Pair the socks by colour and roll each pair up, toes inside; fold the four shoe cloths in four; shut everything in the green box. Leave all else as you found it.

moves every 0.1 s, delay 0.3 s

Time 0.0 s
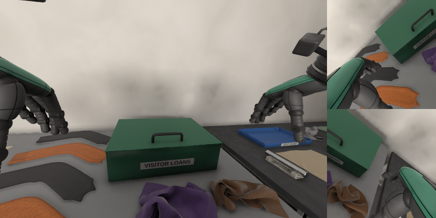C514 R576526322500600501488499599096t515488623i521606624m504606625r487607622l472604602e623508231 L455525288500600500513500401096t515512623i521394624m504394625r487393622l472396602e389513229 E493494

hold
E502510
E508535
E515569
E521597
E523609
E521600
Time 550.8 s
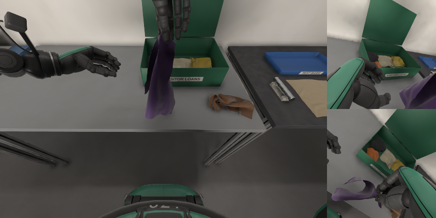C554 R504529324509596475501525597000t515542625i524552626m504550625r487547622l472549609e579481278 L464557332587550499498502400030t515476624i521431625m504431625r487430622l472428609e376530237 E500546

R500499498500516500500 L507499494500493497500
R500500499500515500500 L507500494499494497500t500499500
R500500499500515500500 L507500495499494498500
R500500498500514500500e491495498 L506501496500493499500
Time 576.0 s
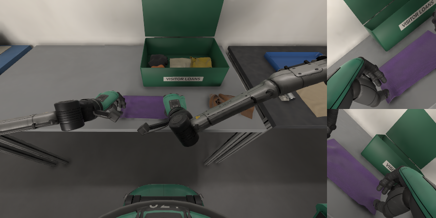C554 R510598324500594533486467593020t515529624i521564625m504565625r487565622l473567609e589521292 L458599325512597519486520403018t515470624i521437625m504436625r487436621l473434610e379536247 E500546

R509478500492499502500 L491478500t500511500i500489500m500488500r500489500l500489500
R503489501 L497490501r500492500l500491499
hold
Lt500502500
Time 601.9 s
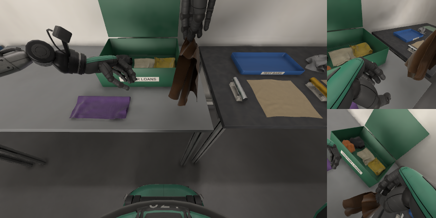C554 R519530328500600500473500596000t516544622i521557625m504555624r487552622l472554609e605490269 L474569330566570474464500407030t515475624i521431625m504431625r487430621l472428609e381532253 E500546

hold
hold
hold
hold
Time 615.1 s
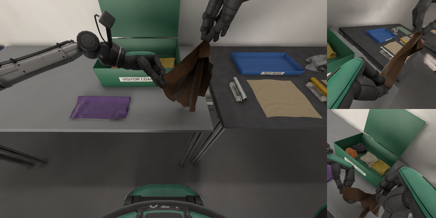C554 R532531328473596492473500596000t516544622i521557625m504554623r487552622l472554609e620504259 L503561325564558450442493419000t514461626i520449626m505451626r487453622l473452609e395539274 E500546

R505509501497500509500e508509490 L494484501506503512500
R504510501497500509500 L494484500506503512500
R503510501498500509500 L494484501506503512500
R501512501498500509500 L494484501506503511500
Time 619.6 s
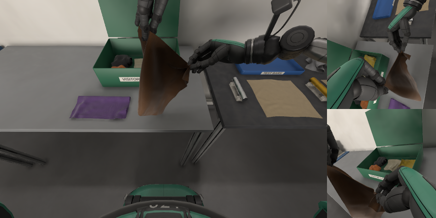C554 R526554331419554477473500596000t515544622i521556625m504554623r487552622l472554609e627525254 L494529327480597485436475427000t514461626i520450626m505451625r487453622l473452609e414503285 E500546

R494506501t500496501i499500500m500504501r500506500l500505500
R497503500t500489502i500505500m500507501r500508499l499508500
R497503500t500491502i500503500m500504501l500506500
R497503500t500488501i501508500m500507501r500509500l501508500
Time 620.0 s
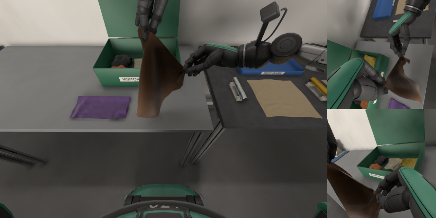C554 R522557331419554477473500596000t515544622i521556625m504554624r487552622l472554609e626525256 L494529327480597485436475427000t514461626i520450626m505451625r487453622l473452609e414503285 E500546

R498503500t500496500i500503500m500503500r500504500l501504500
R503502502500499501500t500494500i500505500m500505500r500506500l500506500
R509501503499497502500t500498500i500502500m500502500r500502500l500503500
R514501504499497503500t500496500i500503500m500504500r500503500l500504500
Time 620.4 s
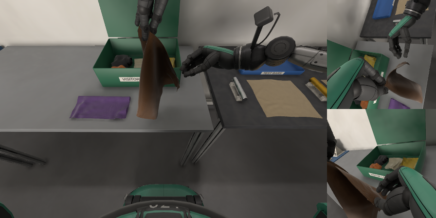C554 R521559332419554477473500596012t515533624i521561625m504560625r487561621l472562609e625525258 L494529327480597485436475427000t514461626i520450626m505451625r487453622l473452609e414503285 E500546

R516502505499497504500i500503500r500502500
R517502505499496504500t500497500m500503500r500503500l500502500
R517501505499496504500i500502500l500502500
R515501504499496503500
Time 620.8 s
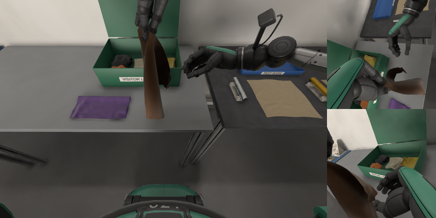C554 R525560333418551474470500595023t515528624i521566625m504566625r487566621l473568609e626529257 L494529327480597485436475427000t514461626i520450626m505451625r487453622l473452609e414503285 E500546

R512502504499497502500
R507501502
hold
hold
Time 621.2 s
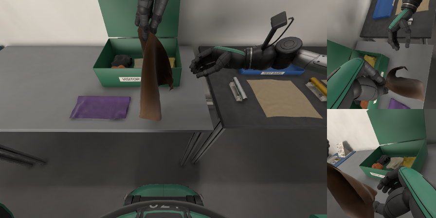C554 R531560335417546469465500594027t515526624i521568625m504568625r487569621l473570609e626531256 L494529327480597485436475427000t514461626i520450626m505451625r487453622l473452609e414503285 E500546

hold
hold
hold
hold
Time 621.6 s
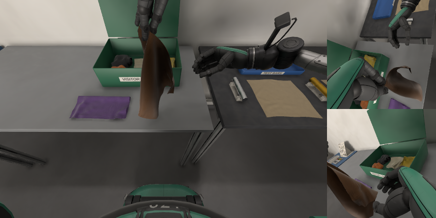C554 R533560335417546468464500593027t515526624i521568625m504568625r487569621l473571609e626531256 L494529327480597485436475427000t514461626i520450626m505451625r487453622l473452609e414503285 E500546

hold
hold
hold
hold
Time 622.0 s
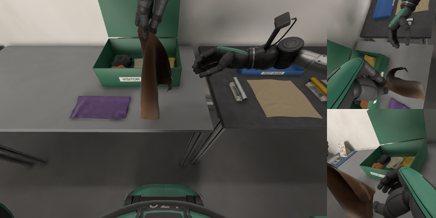C554 R533560335417546468464500593027t515526624i521568625m504568625r487569621l473571609e626531256 L494529327480597485436475427000t514461626i520450626m505451625r487453622l473452609e414503285 E500546

hold
hold
hold
hold
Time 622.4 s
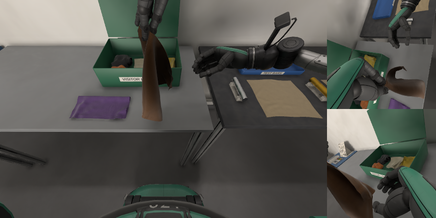C554 R533560335417546468464500593027t515526624i521568625m504568625r487569621l473571609e626531256 L494529327480597485436475427000t514461626i520450626m505451625r487453622l473452609e414503285 E500546

hold
hold
hold
hold
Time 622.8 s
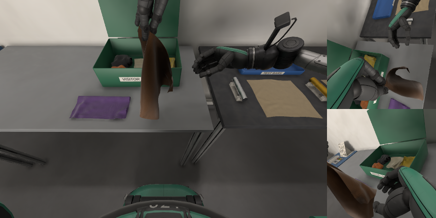C554 R533560335417546468464500593027t515526624i521568625m504568625r487569621l473571609e626531256 L494529327480597485436475427000t514461626i520450626m505451625r487453622l473452609e414503285 E500546

hold
hold
hold
hold
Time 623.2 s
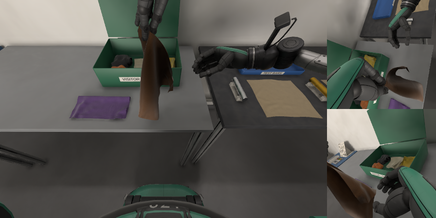C554 R533560335417546468464500593027t515526624i521568625m504568625r487569621l473571609e626531256 L494529327480597485436475427000t514461626i520450626m505451625r487453622l473452609e414503285 E500546

hold
hold
hold
hold
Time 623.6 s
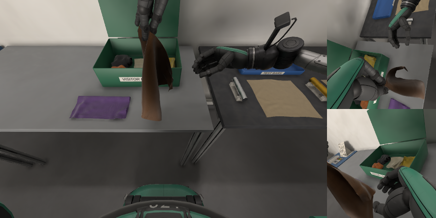C554 R533560335417546468464500593027t515526624i521568625m504568625r487569621l473571609e626531256 L494529327480597485436475427000t514461626i520450626m505451625r487453622l473452609e414503285 E500546

hold
hold
hold
hold
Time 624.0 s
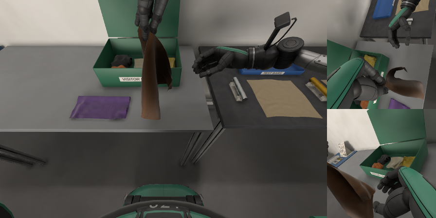C554 R533560335417546468464500593027t515526624i521568625m504568625r487569621l473571609e626531256 L494529327480597485436475427000t514461626i520450626m505451625r487453622l473452609e414503285 E500546

hold
hold
hold
hold
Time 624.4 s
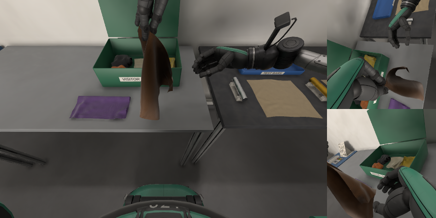C554 R533560335417546468464500593027t515526624i521568625m504568625r487569621l473571609e626531256 L494529327480597485436475427000t514461626i520450626m505451625r487453622l473452609e414503285 E500546

R499500500500502501500 L500499500500497500500
R498500499500503502500 L500499500500494500500
R498500499500504502500 L500500501500492500500
R498501499500505501500 L500500501500491500500
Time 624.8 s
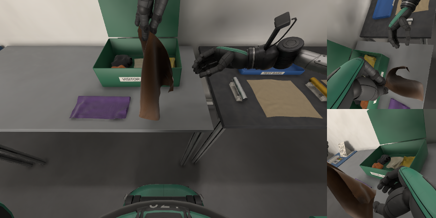C554 R533560335417546468464500593027t515526624i521568625m504568625r487569621l473571609e626531256 L494529327480597485436475427000t514461626i520450626m505451625r487453622l473452609e414503285 E500546

R497501499500506501500 L500500501500490500500e502493498
R497501499500507502500 L500500501500489500500
R497501498500507502500 L500499501501488500500
R497502498500507502500 L500499501501488500500
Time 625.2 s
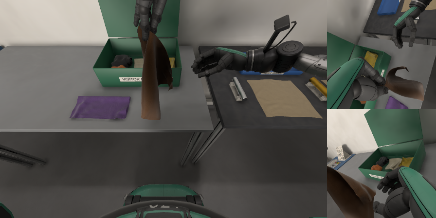C554 R532561335414543474470499596027t515526624i521568625m504568625r487569621l473571609e627532254 L494529327482597482446475420000t514461626i520449626m505451625r487453622l473452609e415501285 E500546

R496501499500508502500 L500500501500487500500
R496501499501508502500 L500500501500486500500
R496501499501508502500 L500499501500486500500
R496502498500508503500 L500499501500486500500
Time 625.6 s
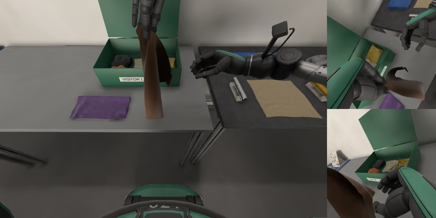C554 R531561335411541482479499598027t515526624i521568625m504568625r487569621l473571609e628532252 L495529328485597480459476412000t514461626i520449626m505452625r487453622l473452609e416499284 E500546

R496501498500509503500 L500500501500485500500
R495502499500509503500 L500500501500485500500
R494501499500509503500 L499499501500485500500e506491498
R494501498500509503500 L499499502500485500500
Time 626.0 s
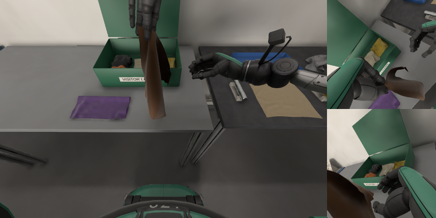C554 R529562335408538493491498600027t515526624i521568625m504568625r487569621l473571609e628531250 L495529328490597477478475406000t515461626i520449626m505452625r487453622l473452609e417498284 E500546

R495500498501509503500 L500499501500484500500
R496502498500509502500 L500500501500484500500
R496502499500509502500 L500500501501485501500
R495502499500509502500 L500500501501485501500
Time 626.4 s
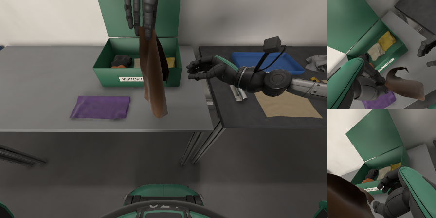C554 R526562335406534506505497600027t515526624i521568625m504568625r487569621l473571609e628526250 L495529328495597475500475403000t515461626i520449626m505452625r487453622l473452609e420495284 E500546

R495502498500508502500 L500499501500485500500
R495502498500508502500 L500499501500485499500
R495502499500508503500e498502507 L500499501500486500500
R496502499500508503500i500501500r500499500l500499500e498504507 L500500501500486500500
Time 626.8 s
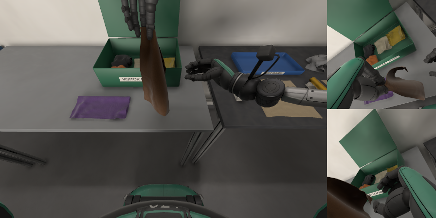C554 R525563335406530519519497598027t515526624i521568625m504568625r487569621l473571609e627521253 L495529329500597475522476406000t515461626i520449626m505452625r487453622l473452609e423493285 E500546

R496501498500508502500t501504500i500498500m500499500e497506507 L500500501500487500500
R496500499500508502500t501500500i500499500 L500499501500488500500e507490497
R496501498500507502500t501504500i500498500 L499499500500488500500e507486494
R496502498500506502500t500498500i500501500e495506509 L499500500500488500500
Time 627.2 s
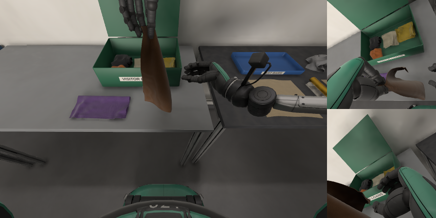C554 R523563335409526531532498595028t515526624i521568625m504568625r487568621l473570609e625522257 L495529330507597476544475414000t515460626i520449626m505452625r487453622l473452609e427492285 E500546

R496501499500506502500e496508508 L500500501500489500500
R497501499500505501500i500501500e496506507 L500499501500491500500e506493497
R497501499500505501500 L500499501500492500500
R497500500500504501500e496506507 L500499500500493500500e506492496
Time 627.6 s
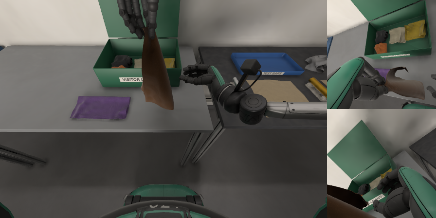C554 R521564335412523540541499591025t515528624i521567625m504567625r487568621l473570609e623524261 L496530330511597477559475423000t515460626i520449626m505452625r487453622l473452609e430488284 E500546

R494501502500502501500 L500500499500495500500
R492502504
R490502505
R490502506
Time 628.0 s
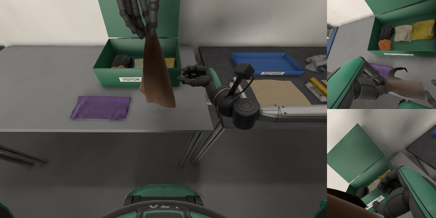C554 R520565335414522546547500588027t515526624i521568625m504567625r487568621l473570609e621526264 L496529330513597478567475430000t515460626i520449626m505452625r487453622l473452609e432485282 E500546

R490502505 L499499500
R491502505 L500499500
R494501503
hold
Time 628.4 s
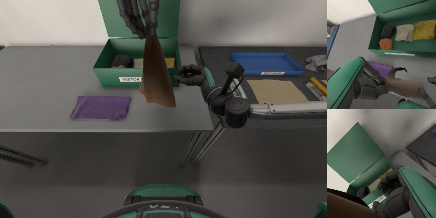C554 R516565337414522546547500588027t515526624i521568625m504567625r487568621l473570609e619526268 L496530330514597478568475431000t515460626i520449626m505452625r487453622l473452609e432485282 E500546

hold
hold
hold
hold
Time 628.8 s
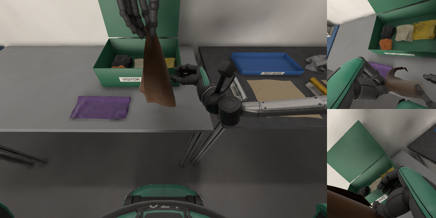C554 R513566338414522546547500588027t515526624i521568625m504567625r487568621l473570609e616526271 L496529330514597478568475431000t515460626i520449626m505452625r487453622l473452609e432485282 E500546

hold
hold
hold
hold
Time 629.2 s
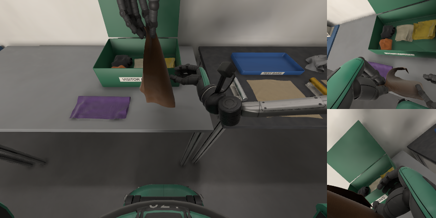C554 R513566338414522546547500588027t515526624i521568625m504567625r487568621l473570609e616526271 L496529330514597478568475431000t515460626i520449626m505452625r487453622l473452609e432485282 E500546

hold
hold
hold
hold
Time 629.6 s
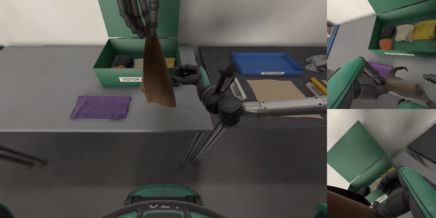C554 R513566338414522546547500588027t515526624i521568625m504567625r487568621l473570609e616526271 L496529330514597478568475431000t515460626i520449626m505452625r487453622l473452609e432485282 E500546

hold
hold
hold
hold
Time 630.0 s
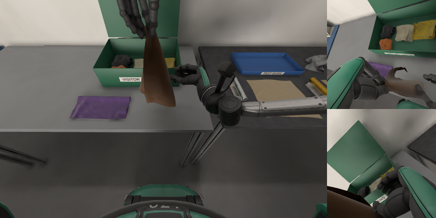C554 R513566338414522546547500588027t515526624i521568625m504567625r487568621l473570609e616526271 L496529330514597478568475431000t515460626i520449626m505452625r487453622l473452609e432485282 E500546

hold
hold
hold
hold
hold
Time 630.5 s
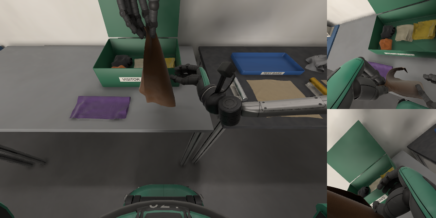C554 R513566338414522546547500588027t515526624i521568625m504567625r487568621l473570609e616526271 L496529330514597478568475431000t515460626i520449626m505452625r487453622l473452609e432485282 E500546

hold
hold
hold
hold
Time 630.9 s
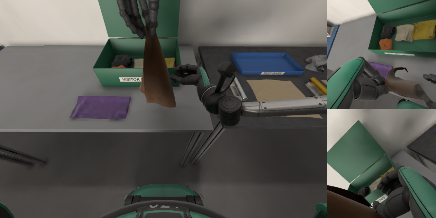C554 R513566338414522546547500588027t515526624i521568625m504567625r487568621l473570609e616526271 L496529330514597478568475431000t515460626i520449626m505452625r487453622l473452609e432485282 E500546

R496501502
R492502504
R488502506
R487503507
R485503507
R484503508e482498517
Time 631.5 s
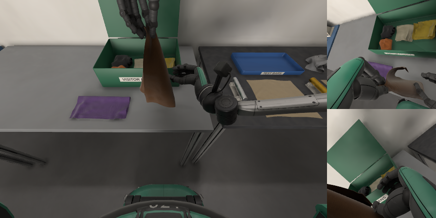C554 R511567339414522546547500588027t515526624i521568625m504567625r487568621l473570609e615526273 L496529330514597478568475431000t515460626i520449626m505452625r487453622l473452609e432485282 E500546

R484503508e482499516
R484503508e485506513
R484503507e494528504
R486504507e501554493
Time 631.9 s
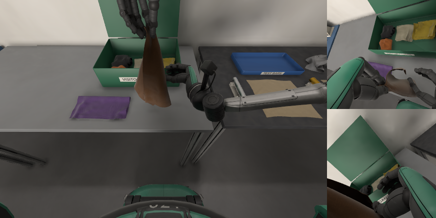C554 R504568343414522546547500588027t515526624i521568625m504567625r487568621l473570609e607527281 L496529330514597478568475431000t515460626i520449626m505452625r487453622l473452609e432485282 E500546

R490503506e501555489
R493503505501501500500e498542491
Re497523494
R498500501
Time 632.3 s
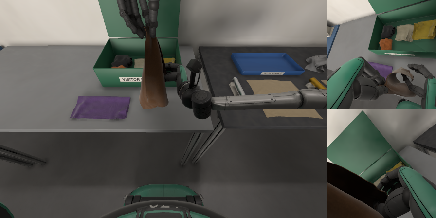C554 R498570346414522546547501588027t515526624i521568625m504567625r487568621l473570609e606538281 L496529330514597479568475431000t515460626i520449626m505452625r487453622l473452609e432485282 E500546

hold
hold
hold
hold
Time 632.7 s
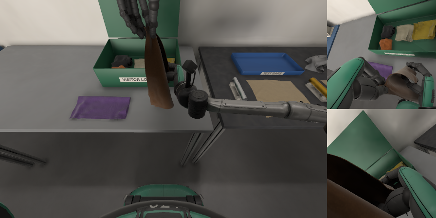C554 R496570347414521547548500588027t515526624i521568625m504567625r487568621l473570609e605550279 L496530330514597478568475431000t515460626i520449626m505452625r487453622l473452609e432485282 E500546

R500500500
hold
hold
hold
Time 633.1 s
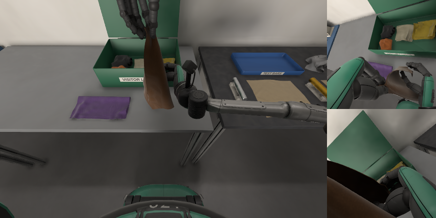C554 R496570347414521547548500588027t515526624i521568625m504567625r487568621l473570609e605550279 L496530330514597478568475431000t515460626i520449626m505452625r487453622l473452609e432485282 E500546

hold
hold
hold
hold
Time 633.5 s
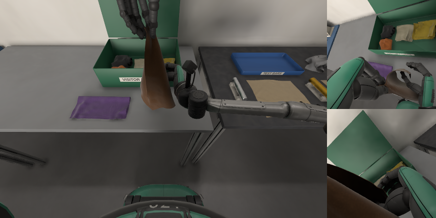C554 R496570347414521547548500588027t515526624i521568625m504567625r487568621l473570609e605550279 L496530330514597478568475431000t515460626i520449626m505452625r487453622l473452609e432485282 E500546

hold
hold
hold
hold
